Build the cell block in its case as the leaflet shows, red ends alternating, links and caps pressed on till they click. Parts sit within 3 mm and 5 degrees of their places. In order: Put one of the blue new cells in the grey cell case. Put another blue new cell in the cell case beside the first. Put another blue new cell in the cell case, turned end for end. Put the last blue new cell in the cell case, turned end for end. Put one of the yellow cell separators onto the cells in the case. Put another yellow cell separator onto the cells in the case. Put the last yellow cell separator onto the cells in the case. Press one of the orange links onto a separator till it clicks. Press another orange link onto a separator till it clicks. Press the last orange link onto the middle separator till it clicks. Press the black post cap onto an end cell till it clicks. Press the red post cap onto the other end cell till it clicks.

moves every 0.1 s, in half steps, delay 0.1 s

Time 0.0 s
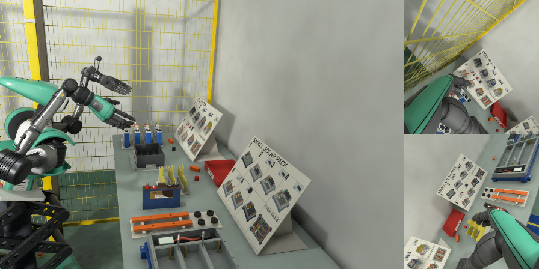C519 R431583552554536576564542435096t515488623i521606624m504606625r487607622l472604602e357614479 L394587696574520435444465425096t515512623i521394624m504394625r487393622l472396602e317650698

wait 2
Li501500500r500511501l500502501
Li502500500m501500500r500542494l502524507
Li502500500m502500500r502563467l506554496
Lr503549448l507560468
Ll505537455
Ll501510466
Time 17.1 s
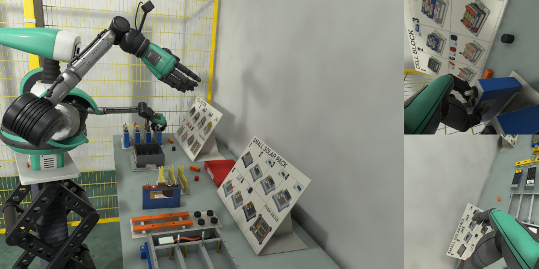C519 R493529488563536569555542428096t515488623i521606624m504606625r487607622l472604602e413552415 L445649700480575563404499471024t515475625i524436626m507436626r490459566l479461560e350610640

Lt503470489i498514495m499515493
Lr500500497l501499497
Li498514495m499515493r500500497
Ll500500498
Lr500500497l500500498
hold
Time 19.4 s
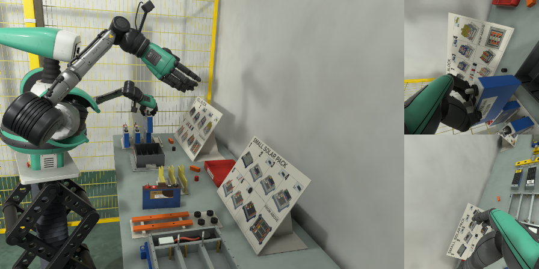C519 R493529489563536569555541428096t515488623i521606624m504606625r487607622l472604602e413552415 L437613651481575564404500472021t517473624i524436625m506437626r490457556l478458551e349605643

L479540386e531532479
L484560409e519532478
L490564446e502528482
L497552481e490518490
L498530497
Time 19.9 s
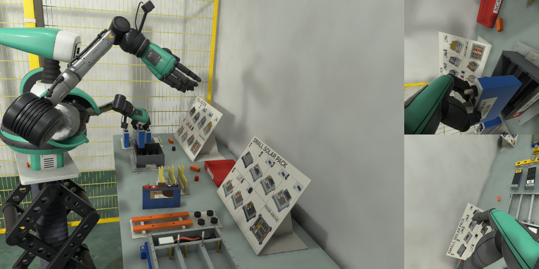C519 R494529488563536569555542428096t515488623i521606624m504606625r487607622l472604602e413552415 L432625626481575564404500471021t516473624i524437625m506437626r490457556l478458551e354613637

hold
L501496497
hold
hold
hold
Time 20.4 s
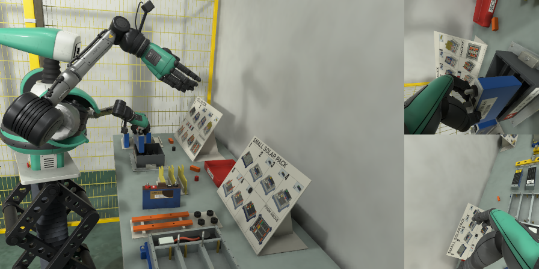C519 R494529488563536569555542428096t515488623i521606624m504606625r487607622l472604602e413552415 L432630625480575563404499471021t516473624i524437625m506437626r490457556l478458551e353614637

L499496498498500501500
L497500499496502501500
L497502499494504499500
L498502501494504499500
L498502501
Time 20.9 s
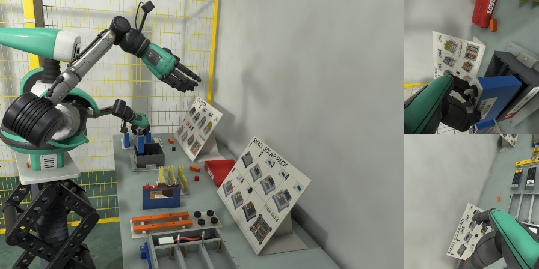C519 R494529488563536569555542428096t515488623i521606624m504606625r487607622l472604602e413552415 L432630625481576562404499472021t516473624i524437625m506437626r490457556l478458551e351614637

L498504501t498471490
L499504498
L501504497
L499504498
L498502501
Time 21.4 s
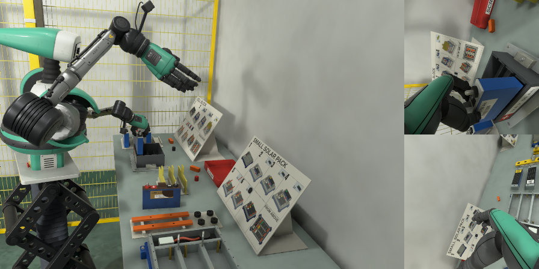C519 R494529488563536569555541428096t515488623i521606624m504606625r487607622l472604602e413552415 L432633626482577561404498473021t515473625i524437625m506437626r490457556l478458551e349615637

L498500504
L500500500
L501500497
L499500496503502501500
L499500496
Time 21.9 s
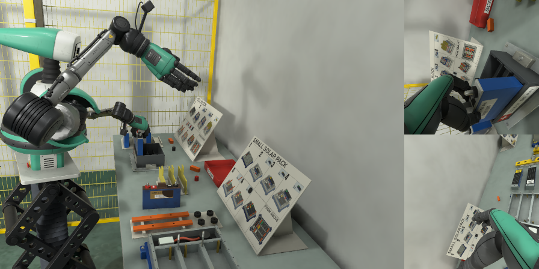C519 R493529488563536569555541428096t515488623i521606624m504606625r487607622l472604602e413552415 L432634626482577561404498473021t515473625i524437625m506437626r490457556l478458551e348615637

hold
L499496498
hold
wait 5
L497508495503500501500
L496520491506500501500
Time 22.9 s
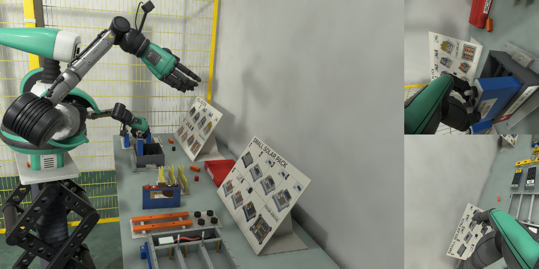C519 R494529488563536569555541428096t515488623i521606624m504606625r487607622l472604602e413552415 L432635626482577562403498474021t515473625i524437625m506437626r490457556l478458551e348615637

L496528491
L498528494503500501500
L499528498
L499526498
L498522497
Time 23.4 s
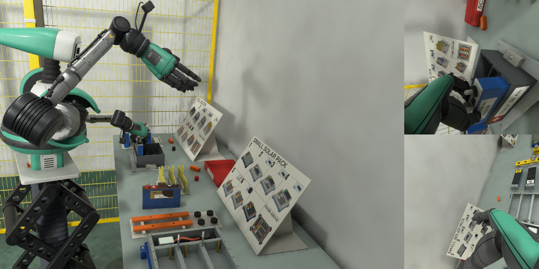C519 R494529488563536569555542428096t515488623i521606624m504606625r487607622l472604602e413552415 L431643625482574564404499473021t515473625i524437625m506437626r490457556l478458551e347617635

L498514497
L499506498
hold
hold
hold
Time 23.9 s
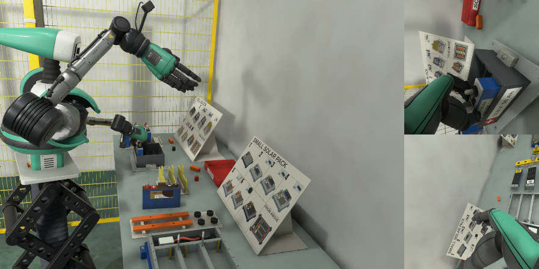C519 R494529488563536569555542428096t515488623i521606624m504606625r487607622l472604602e413552415 L431647625482574564404499474021t515473625i524436625m506437626r490457556l478458551e346618635

L499496498t499485496i498508498m500507497
L499494498t500499500i500501500m500501500
L499492498t500501500i500499500m500499500
L499484498t500501500i500499500m500499500
L499460498t500501499i500498499m500498499
L498436508t500502499i500498499m500498499
L499436549t500507500i500492500m500491500r500500503l500501503e492464527
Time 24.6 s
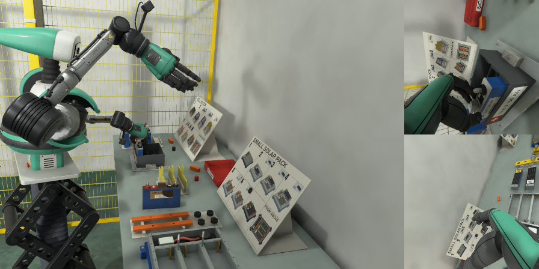C519 R493529488563536569555542428096t515488623i521606624m504606625r487607622l472604602e413552415 L431641625482575564404499474026t516475624i524434625m506434626r490457556l478458551e347617635

L498452593t500511500i500488500m500487500r500501504
L496468623500498500500t500511500i500488500m500487499r500502507l501502506
L496482630m500492499l500501503
L498492632m500497500r500499503l500500503
L496496630499500498500r500500502l500500502
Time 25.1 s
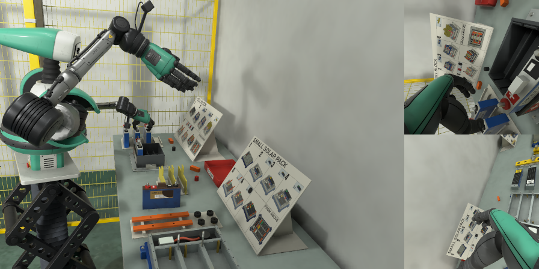C519 R493529488563536569555541428096t515488623i521606624m504606625r487607622l472604602e413552415 L431631652481575564404498473053t515488624i524420625m506419625r490459563l478460556e338606642

L496500630r500500502
L498504629499498498500
L499510626t500499500r500501501l501500501
L499516616
L498526583e499494503
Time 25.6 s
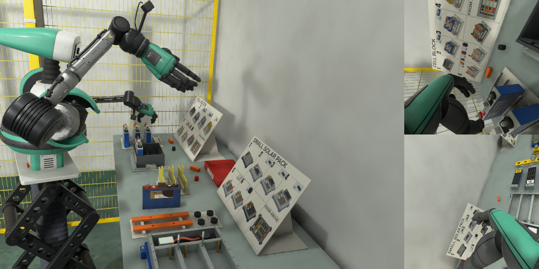C519 R493529488563536569555542428096t515488623i521606624m504606625r487607622l472604602e413552415 L430632686480576562404498471054t515488624i524419625m506419625r490460566l479460559e332600645

L499534544l500501501
L500524517
hold
L500502500
hold
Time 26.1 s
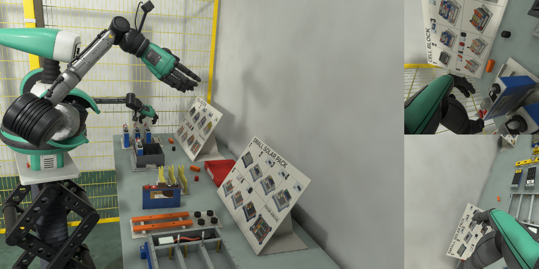C519 R493529488563536569555542428096t515488623i521606624m504606625r487607622l472604602e413552415 L430637695481575563404499472054t516488624i524419625m506419625r490460566l479461560e332599645

L500504500t499497500i500503500m500503500
L500514500t499495500i500505500m500505500
L500526500t500495500i500505500m500505500
L500536500499500498500t500496500i500505500m500505500
L500538500t500496500i500505500m500505500
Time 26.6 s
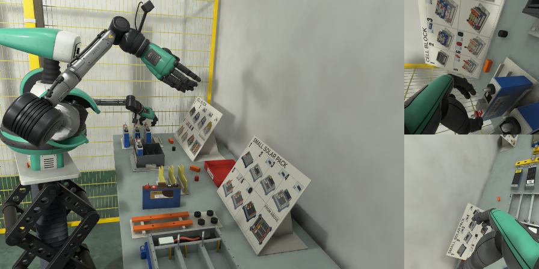C519 R493529488563536569555542428096t515488623i521606624m504606625r487607622l472604602e413552415 L430641695481576563404499472044t515483624i524424625m506424625r490460566l479461560e332600645

L500536500t500496500i500505500m500505500
L500530500t500496500i500505500m500505500
L501520502t500496500i500505500m500505500
L500512500t500496500i500505500m500505500
Lt500496500i500505500m500505500
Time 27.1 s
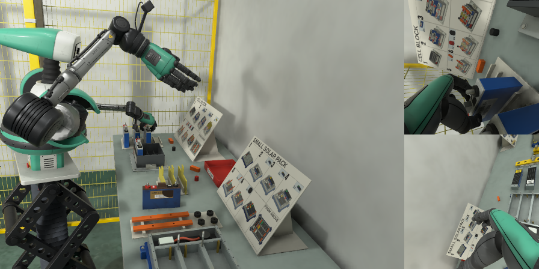C519 R493529488563536569555542428096t515488623i521606624m504606625r487607622l472604602e413552415 L430649695481576562404499472030t515477624i524432625m506432626r490460566l479461560e333603644

Lt500496500i500505500m500505500
L500500500t500496500i499500500m500501500
L500500500500498500500t500499500i499501500m500502499
Lt501489497i499506498m500506497r500500499l500499498
Lt502479493i499512496m500511495r500500497l501500497
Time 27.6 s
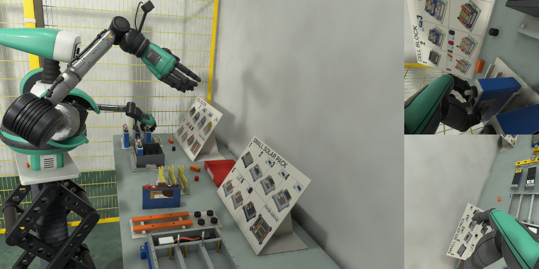C519 R493529488563536569555542428096t515488623i521606624m504606625r487607622l472604602e413552415 L430650695481576562404499471025t515474625i523435626m506435626r490460566l479461560e333604643

Lt503472490i498515495m500514494l501500497
Lr500500497l501499497
L499494498m499514495r500500497l501500497
L499470498r500500497l500500498
L501438497m499514494r500500497l500500498
